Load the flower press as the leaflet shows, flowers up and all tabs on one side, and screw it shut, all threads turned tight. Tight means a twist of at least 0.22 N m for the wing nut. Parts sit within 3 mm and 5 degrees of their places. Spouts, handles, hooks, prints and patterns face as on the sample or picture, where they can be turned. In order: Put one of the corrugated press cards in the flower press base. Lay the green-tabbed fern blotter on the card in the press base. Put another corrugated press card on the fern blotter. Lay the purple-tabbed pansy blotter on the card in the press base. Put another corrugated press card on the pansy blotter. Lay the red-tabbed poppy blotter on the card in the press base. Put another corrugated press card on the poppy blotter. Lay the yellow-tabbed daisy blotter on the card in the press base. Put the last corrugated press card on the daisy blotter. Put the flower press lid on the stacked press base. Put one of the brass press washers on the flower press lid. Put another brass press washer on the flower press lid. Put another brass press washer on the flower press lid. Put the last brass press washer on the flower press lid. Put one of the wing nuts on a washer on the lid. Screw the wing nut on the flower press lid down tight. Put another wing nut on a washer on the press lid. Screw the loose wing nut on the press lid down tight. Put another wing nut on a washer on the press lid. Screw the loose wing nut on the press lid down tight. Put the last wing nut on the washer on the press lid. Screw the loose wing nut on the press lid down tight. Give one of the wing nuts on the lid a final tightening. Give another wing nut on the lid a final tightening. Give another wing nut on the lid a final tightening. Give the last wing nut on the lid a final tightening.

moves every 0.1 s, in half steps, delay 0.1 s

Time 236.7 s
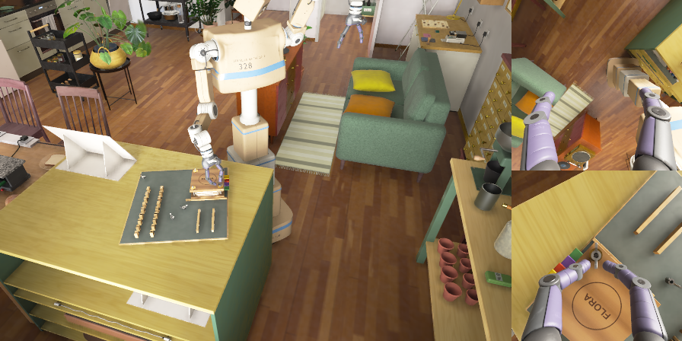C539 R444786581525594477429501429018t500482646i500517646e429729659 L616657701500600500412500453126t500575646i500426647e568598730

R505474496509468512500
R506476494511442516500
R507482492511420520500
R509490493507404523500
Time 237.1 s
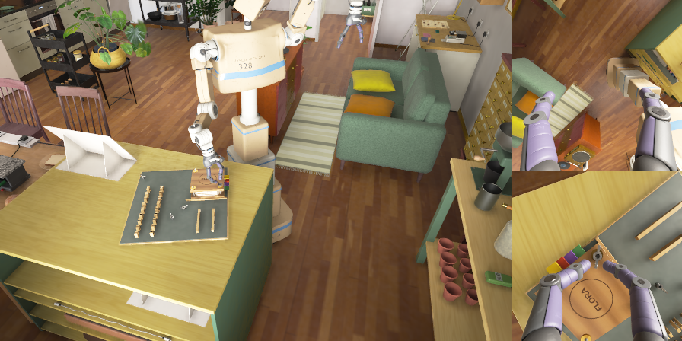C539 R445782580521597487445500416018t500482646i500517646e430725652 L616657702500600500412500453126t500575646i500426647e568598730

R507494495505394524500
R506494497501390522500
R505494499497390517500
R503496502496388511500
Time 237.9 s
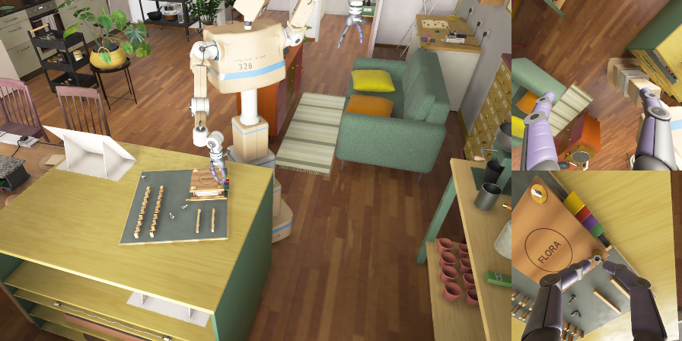C539 R447781578500600500582500443018t500482646i500517646e425709633 L616657701500600500412500453126t500575646i500426647e568598730

R500512504500382500500
R500520504500422500500
R498520503501516498500
R501514503501590498500
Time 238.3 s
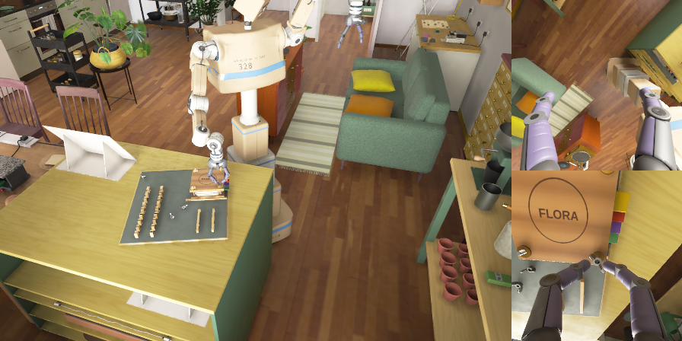C539 R447784578499600500599501513018t500482646i500517646e423705630 L616657701500600500412500453126t500575646i500426647e568598730

R500506504500622500500
R500498504499628502500
R498496503497626501500
R498498503498624499500
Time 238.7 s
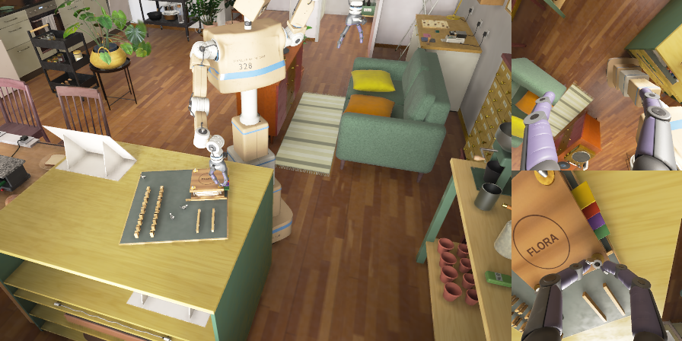C539 R447786578500600501582500442019t500482646i500517646e425709633 L616657702500600500412500453126t500575646i500426647e568598730

R498498503500626500500
R498498503500626500500
R498498503499626502500t500501499i500499500
R498496503499624502500i500499501
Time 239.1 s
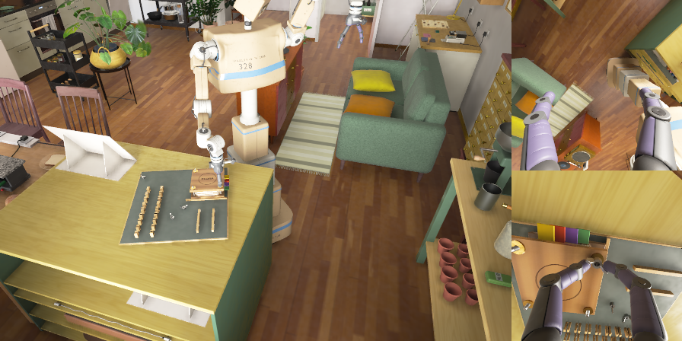C539 R447786578500600501506501400019t500482646i500517646e427715639 L616657701500600500412500453126t500575646i500426647e568598730

R498496503499624502500
R498498503499624502500
R498498503499624502500
R498498503499624502500
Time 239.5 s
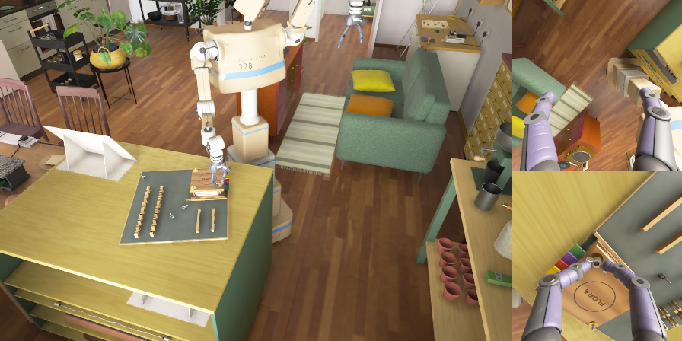C539 R447786578500600501426501433018t500483646i500517647e431719643 L616657701500600500412500453126t500575646i500426647e568598730

R498498503499626502500
R500498504497602501500i500500499
R501498503497556501500
R499498502
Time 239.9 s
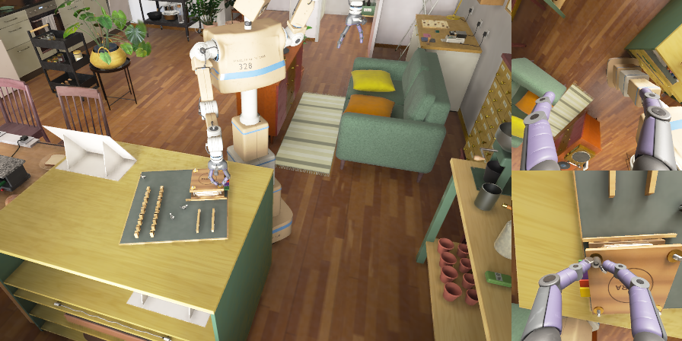C539 R447786578500600500401500511018t500482646i500517647e434720645 L616657701500600500412500453126t500575646i500426647e568598730

Rt500500501
R498496503500500500500
hold
hold
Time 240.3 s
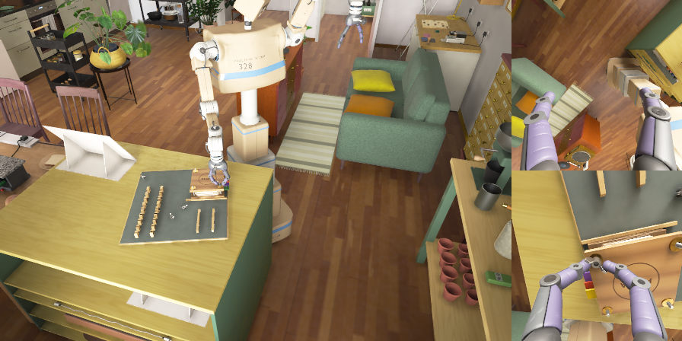C539 R447786578500600500402500519019t500482647i500517646e434720645 L616657701500600500412500453126t500575646i500426647e568598730

R499488502500450500500i500499500
R499480502500400500500
R499476502500374500500
R498478503500376500500
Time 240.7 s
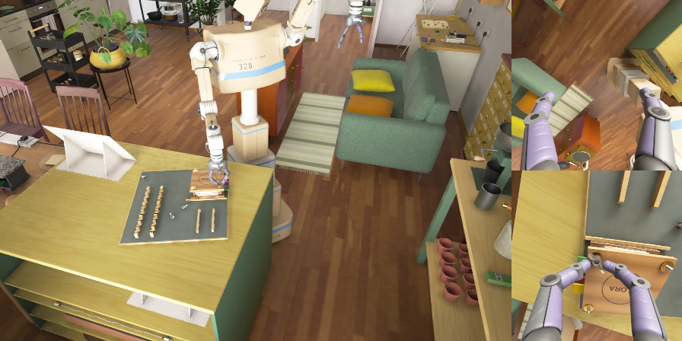C539 R448784578500600500401500485018t500482647i500517646e433720645 L616657701500600500412500453126t500575646i500426647e568598730

R499480502500374500500t500500499
R499486502501374498500i500501500
R499492502501376498500e487480474
R496496502500374500500
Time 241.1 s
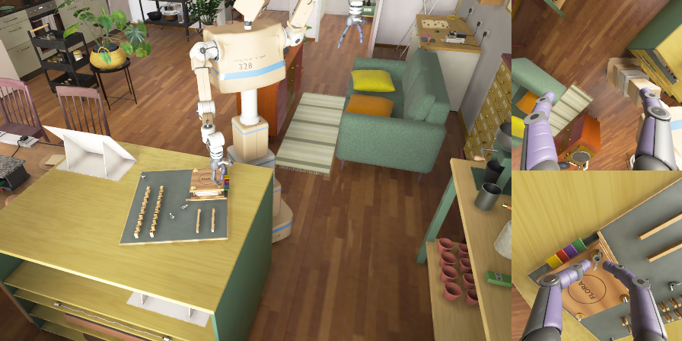C539 R448781578500600500460500408018t500483646i500517646e431719644 L616657701500600500412500453126t500575646i500426647e568598730

R498496503500374500500
R498496503503374499500
R499496502503374499500
R499496502501374498500
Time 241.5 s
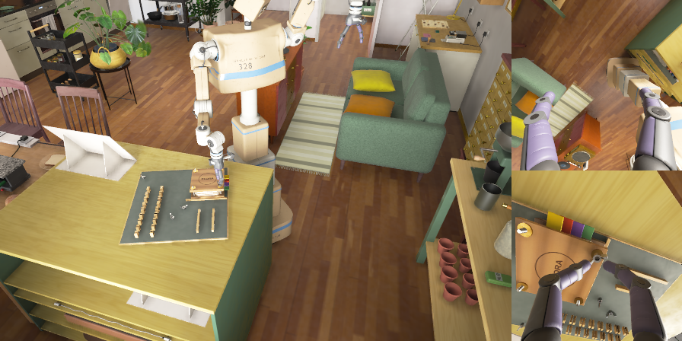C539 R447781578500600500547500412018t500482646i500517646e428715639 L616657701500600500412500453126t500575646i500426647e568598730

R500496504501374498500
R500498504500376500500
R498508503500376500500
R498518503500394500500
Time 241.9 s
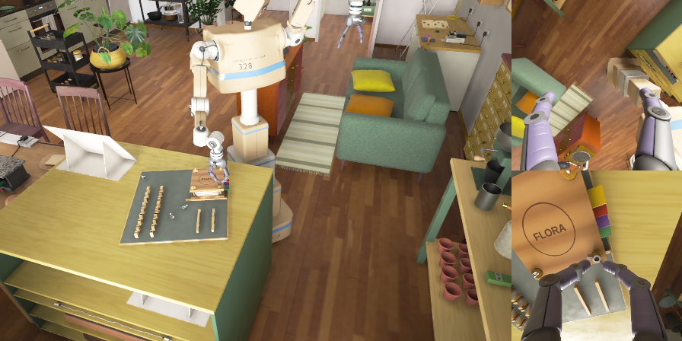C539 R447781578500600500598500481019t500482646i500517647e425709633 L616657701500600500412500453126t500575646i500426647e568598730

R498520503500474500500
R500516504500564500500
R500508504501614498500
R500502504500626500500
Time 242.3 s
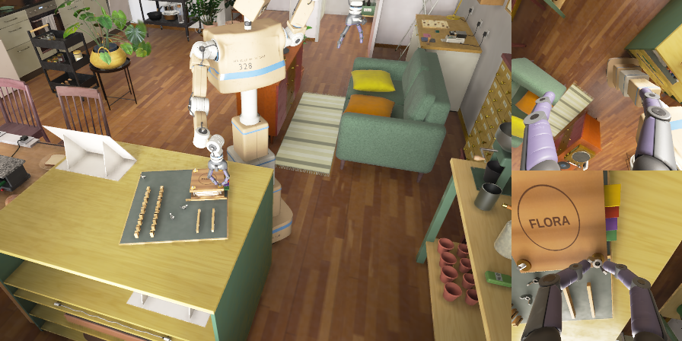C539 R447786578500600500599500483019t500482646i500517647e424707632 L616657701500600500412500453126t500575646i500426647e568598730

R498498503500630500500
R498498503500626500500i500499500
R498498503499624502500
R498498503499626502500
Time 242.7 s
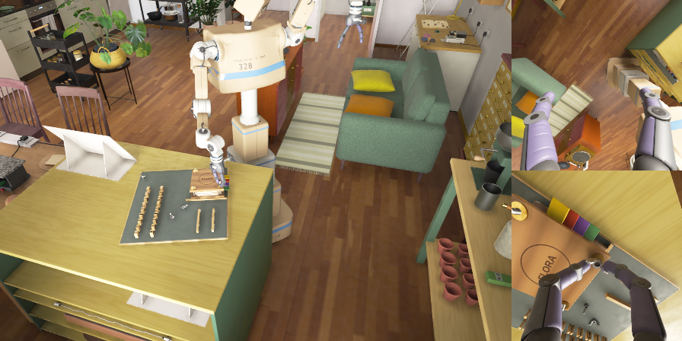C539 R447786578501600501547501412019t500482646i500518647e426713637 L616657702500600500412500453126t500575646i500426647e568598730

R498498503497626501500t500504499i500494498
R498498503497628501500t500506498i500491497
R498496503499624502500
R498496503500628500500t500503499i500493498
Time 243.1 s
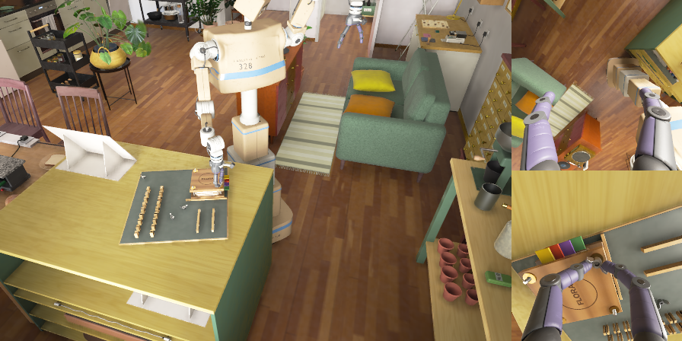C539 R447786578500600500461500408014t500485645i500515646e429718643 L616657701500600500412500453126t500575646i500426647e568598730

R500496504500628500500t500501500i500496499
R500498504499624502500t500500501i500498499
R501498503499624502500t500499501i500499500
R501496503499606502500i500499500
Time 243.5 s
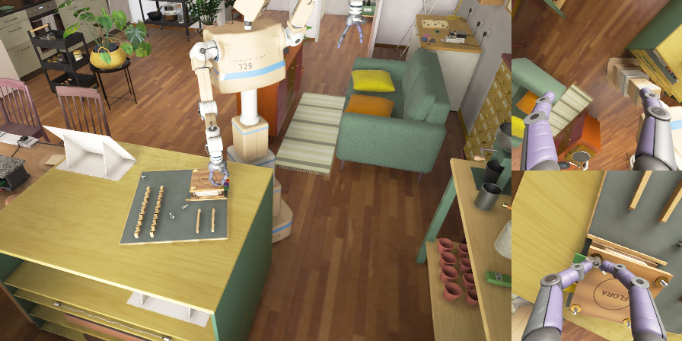C539 R447786578501600500403501474013t500485645i500515646e433720645 L616657701500600500412500453126t500575646i500426647e568598730

R499488502499526502500t500499500i500499500
R499480502499436502500i500499500
R499476502499386502500
R498478503500374500500t500498500i500502500
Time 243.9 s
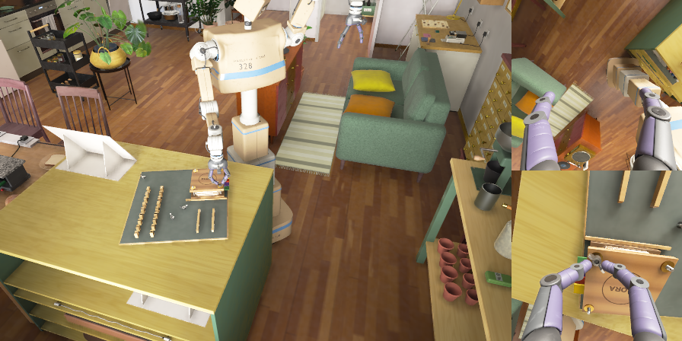C539 R448784578500600500403500475014t500484646i500515646e434720645 L616657701500600500412500453126t500575646i500426647e568598730

R497482501500372500500
R497486501500374500500
R499490502501374498500
R499494502501374498500
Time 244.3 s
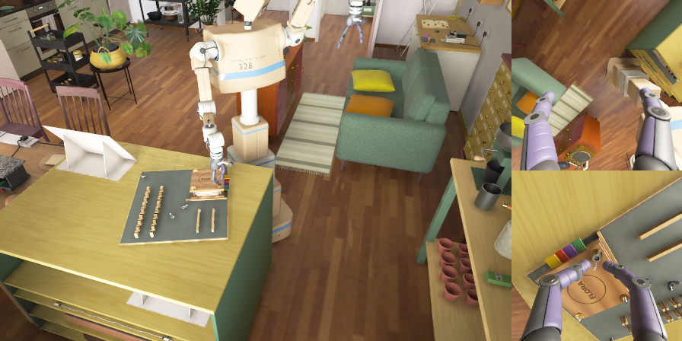C539 R447781578500600499460499409018t500482646i500516646e431720645 L616657701500600500412500453126t500575646i500426647e568598730

R499498502501374498500
R499498502500376500500e484474468
R498496503500374500500
R498496503500374500500
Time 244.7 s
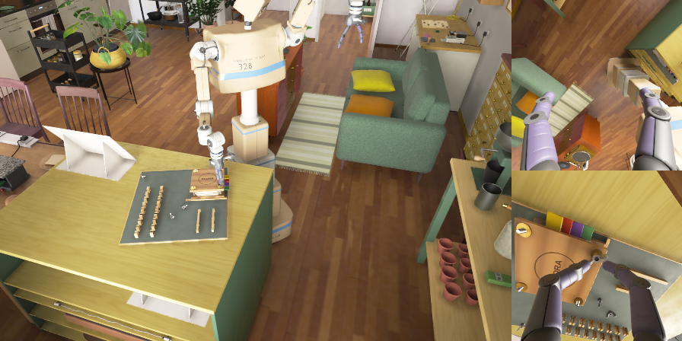C539 R447781578500600499546500411018t500482646i500517646e429717641 L616657701500600500412500453126t500575646i500426647e568598730

R498496503503374499500
R500498504503376499500
R498508503501374498500
R498518503500384500500
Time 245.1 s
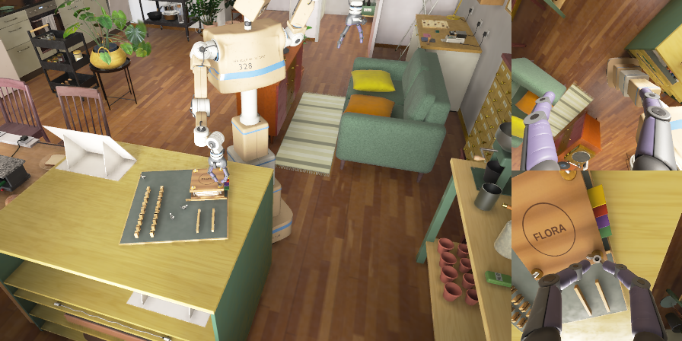C539 R447782578500600500598500482018t500482646i500517646e426711635 L616657701500600500412500453126t500575646i500426647e568598730

R497514505500426500500
R498502503500468500500
hold
hold
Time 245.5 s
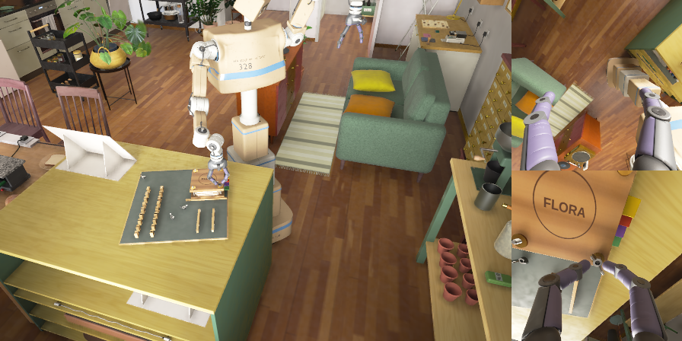C539 R447784578500600500596500526018t500482646i500517646e424707632 L616657701500600500412500453126t500575646i500426647e568598730

hold
hold
R501496505
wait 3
R500504504500550500500
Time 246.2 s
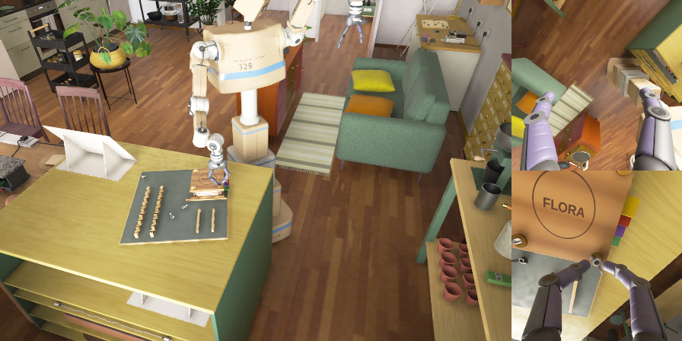C539 R447784578500600500597500526018t500482646i500517646e424707632 L616657701500600500412500453126t500575646i500426647e568598730

R500512504500600500500
R500510504500624500500
R501500503498626499500
R500498504498628499500
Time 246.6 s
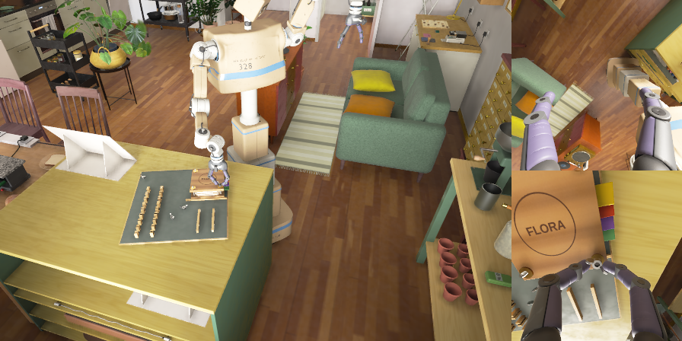C539 R448786578500600501596500472019t500482646i500517646e425711634 L616657701500600500412500453126t500575646i500426647e568598730

R500498504500626500500
R500498504500628500500t500501500
R498496503499626502500
R498496503499628502500i500500501
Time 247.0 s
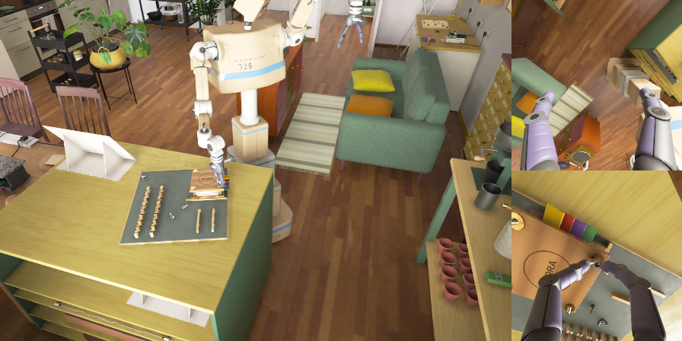C539 R448786578501600501537500407019t500482646i500517646e428716640 L616657701500600500412500453126t500575646i500426647e568598730

R498498503499624502500t500501501
R498498503499626502500i500499500
R498498503499626502500
R498498503499624502500
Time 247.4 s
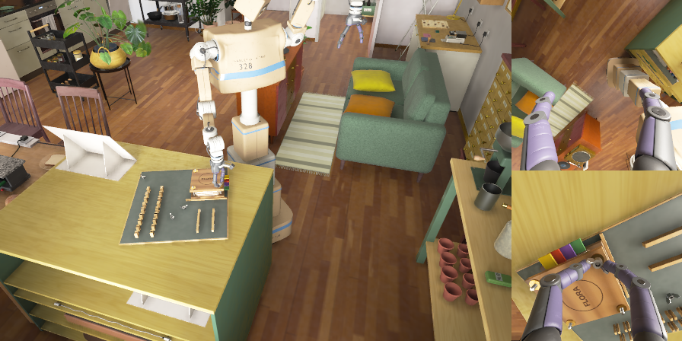C539 R448786579500600500450500414019t500483647i500518647e431720644 L616657701500600500412500453126t500575646i500426647e568598730

R498498503500624500500i500498500
R498498503500626500500t500500499
R498496503499610502500
R500488504499526502500
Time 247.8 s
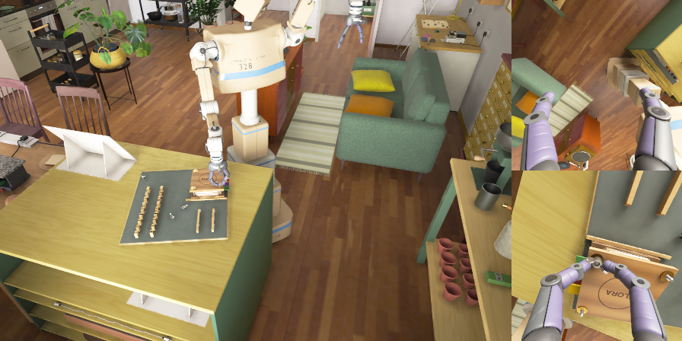C539 R448786578501600500401501485018t500483647i500517647e435720645 L616657701500600500412500453126t500575646i500426647e568598730

R500480504499434502500i500499499
R498476503499384502500i500499499
R497478501500372500500i500500499
R497482501500374500500i500501500
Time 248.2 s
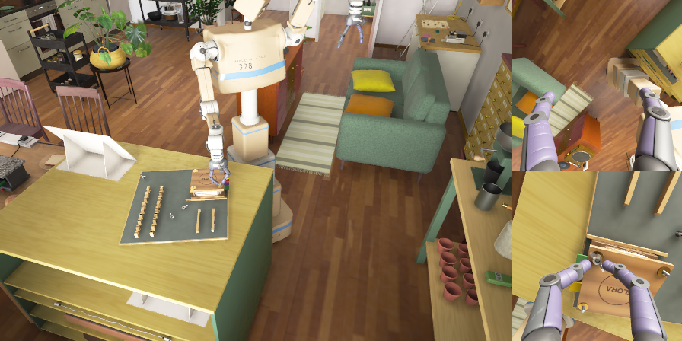C539 R448784579500600500407500464017t500483646i500516646e434720646 L616657702500600500412500453126t500575646i500426647e568598730

R497486501500376500500
R499490502501376498500
R499494502501372498500
R499496502501374498500
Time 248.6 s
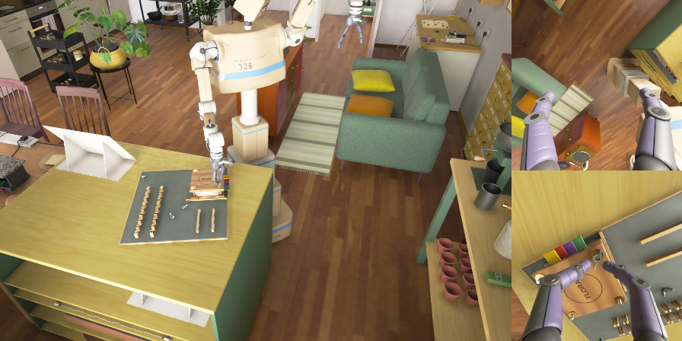C539 R448781579500600500470500405017t500483646i500516646e432720645 L616657701500600500412500453126t500575646i500426647e568598730

R498498503500374500500
R499496502500376500500e487474471
R499496502500374500500
R499496502501374498500
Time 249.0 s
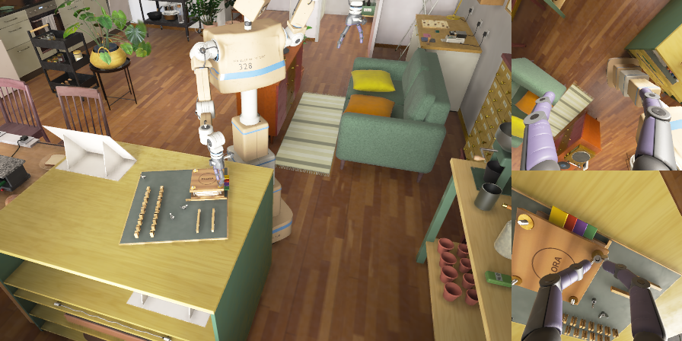C539 R448781579500600500556500417017t500483646i500516646e429718642 L616657701500600500412500453126t500575646i500426647e568598730

R498500503503376499500
R498510503502376501500
R498520503500388500500
R497520505501474498500
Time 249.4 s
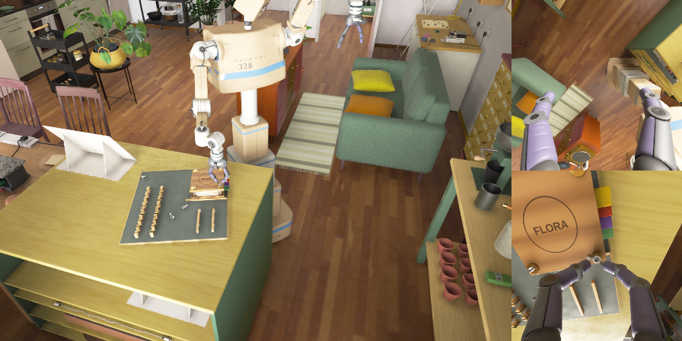C539 R448782578499600500600501493017t500483646i500516646e426711635 L616657701500600500412500453126t500575646i500426647e568598730

R500516504501566498500
R500508504500616500500
R500500504498626499500
R500498504497630501500
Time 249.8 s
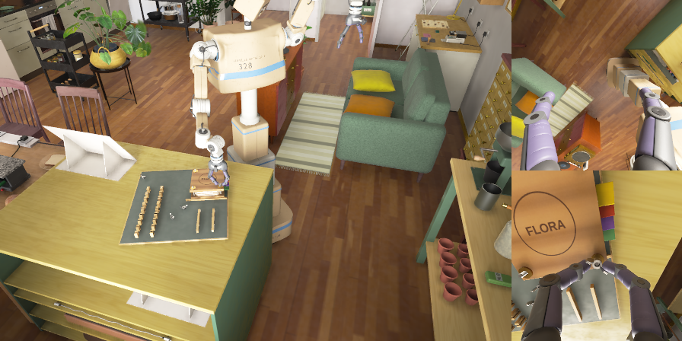C539 R447786578500600501596500472018t500483646i500517646e426712636 L616657701500600500412500453126t500575646i500426647e568598730

R500498504500626500500
R500498504500624500500
R501498503500624500500
R498498503499624502500
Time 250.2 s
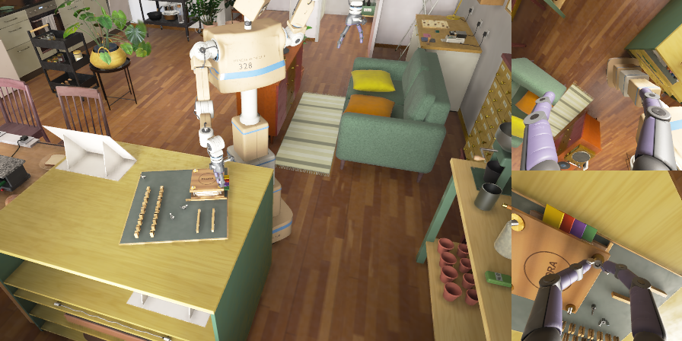C539 R448786578501600500536500407018t500483646i500517647e429718642 L616657701500600500412500453126t500575646i500426647e568598730

R498498503499628502500t500500501
R498498503499626502500
R498498503499624502500
R498498503499626502500i500499500
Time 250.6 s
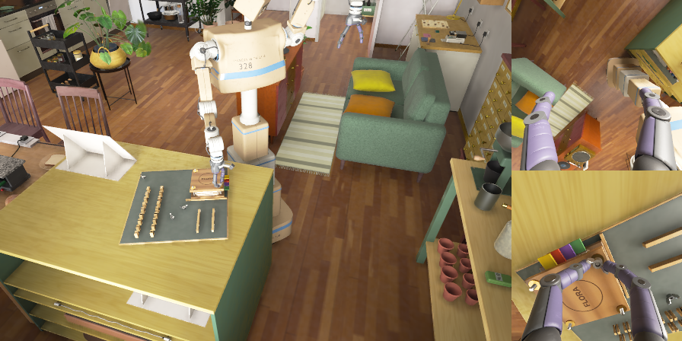C539 R448787578500600500450500413019t500482647i500518647e432720645 L616657701500600500412500453126t500575646i500426647e568598730

R498498503500624500500t500500499
R498498503500624500500
R498496503500616500500i500499500
R498496503499576502500
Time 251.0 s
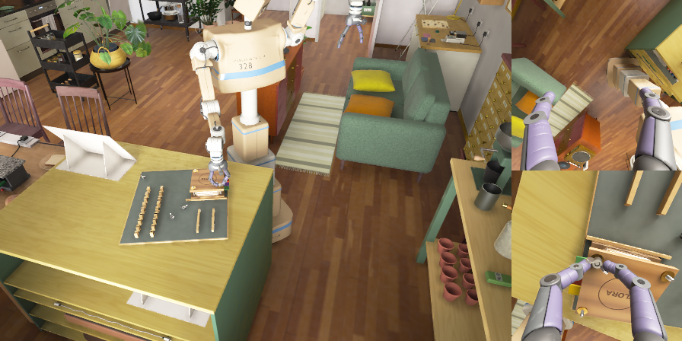C539 R448787578501600500401501485018t500483646i500517647e436719645 L616657701500600500412500453126t500575646i500426647e568598730

hold
hold
hold
R498488503500450500500
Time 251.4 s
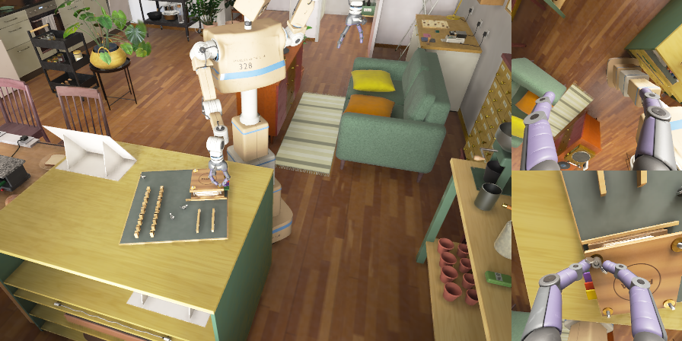C539 R448787578500600499402500519018t500482646i500517647e438718644 L616657701500600500412500453126t500575646i500426647e568598730

R500480504500400500500
R498476503500376500500
R496478502500374500500
R497480501500372500500
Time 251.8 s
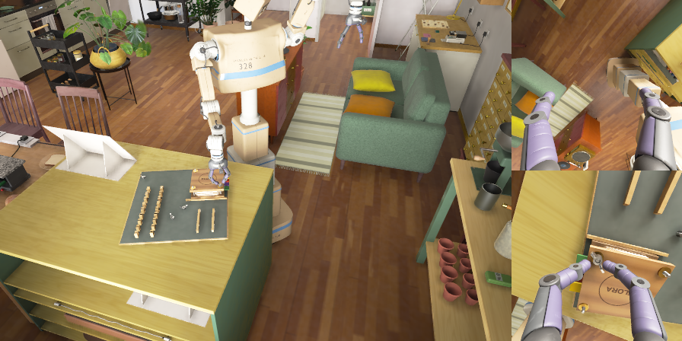C539 R448784579500600500407500464018t500482646i500517647e435719645 L616657702500600500412500453126t500575646i500426647e568598730

R499486502500372500500i500501500
R499492502501374498500
R499494502501376498500
R499496502501374498500
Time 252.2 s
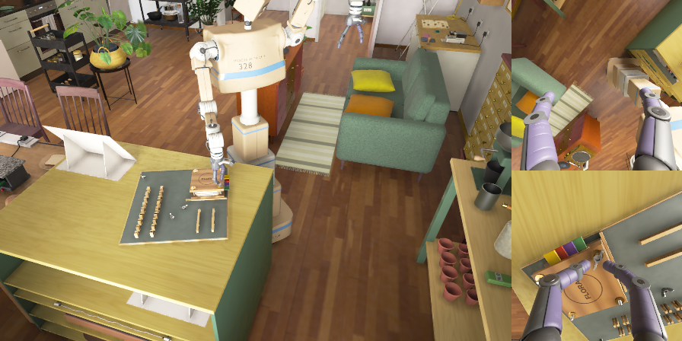C539 R448782579500600500470500405018t500482646i500517647e432720646 L616657701500600500412500453126t500575646i500426647e568598730

R498496503500372500500
R498498503500372500500
R499498502500374500500
R499496502501376498500e484472465
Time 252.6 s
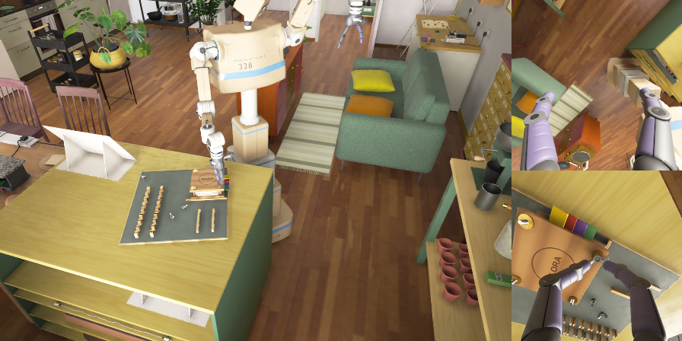C539 R448781579500600500557500418019t500482646i500517647e430719643 L616657701500600500412500453126t500575646i500426647e568598730

R499498502501376498500
R498508503502376501500
R498520503502388501500
R497522505501474498500
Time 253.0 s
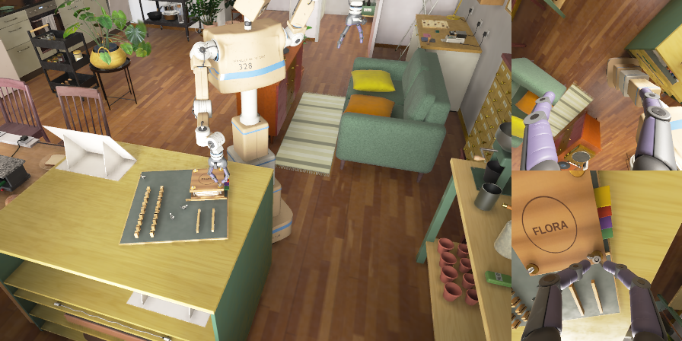C539 R448782578500600500600500492019t500482646i500517647e427714637 L616657701500600500412500453126t500575646i500426647e568598730

R498518503499564497500
R500508504500616500500
R500500504500628500500
R500498504500626500500i500499500
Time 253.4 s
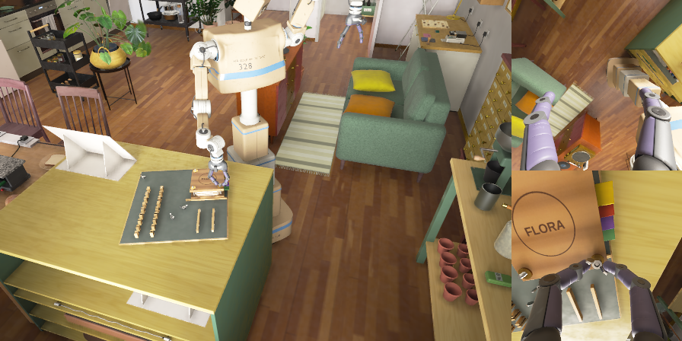C539 R447787578500600500596500471019t500482646i500518647e427714638 L616657701500600500412500453126t500575646i500426647e568598730

R500498504499626502500
R500496504499624502500
R500496504499626502500
R499498502497626501500i500498499
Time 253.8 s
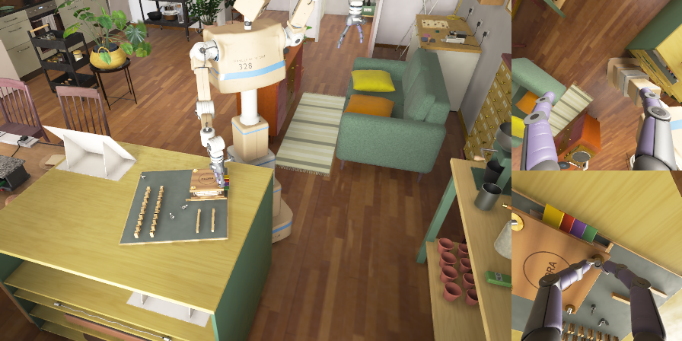C539 R447787579500600501537501407019t500482646i500518647e430719643 L616657701500600500412500453126t500575646i500426647e568598730

R499498502499624502500
R498498503500626500500
R498496503500628500500i500498499
R498496503499626502500t500500501
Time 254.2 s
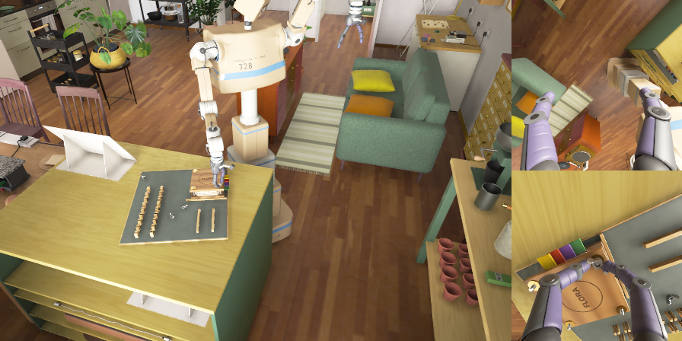C539 R448787578501600500450501413019t500482646i500518647e433720645 L616657701500600500412500453126t500575646i500426647e568598730

R498496503499626502500
R498496503499628502500i500497500
R498496503499608502500t500500499
R500488504500526500500
